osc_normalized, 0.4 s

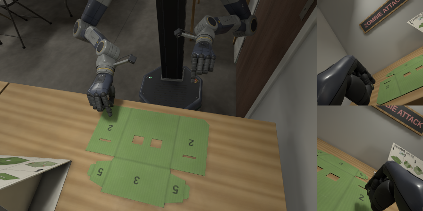R 625 -133 63, 59 16 -79, 80 -5 60, 0, tips 21 44 80, 17 47 124, 6 43 74, -10 40 66, -22 39 60. L 495 149 119, 75 -8 -65, -65 -1 -76, 0, tips 22 -44 80, 17 -46 124, 6 -44 75, -10 -40 66, -22 -39 60. Base. Camera 921 129 601, -54 -15 -83, -16 99 -7

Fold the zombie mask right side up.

[0.000, -0.002, 0.000, 0.000, 0.000, 0.000, 1.00, 0.000, 0.000, 0.000, 0.000, 0.000, 0.000, 0.000, 0.000, 0.000, 0.000, 0.000, 0.000, 0.000, 0.000, 0.000, 0.024, -0.109, 0.113, 0.169, -0.212, -0.118, 1.00, 0.000, 0.000, 0.000, 0.000, 0.000, 0.000, 0.000, 0.000, 0.000, 0.000, 0.000, 0.000, 0.000, 0.000, 0.000, 0.000, 0.000, 0.000]
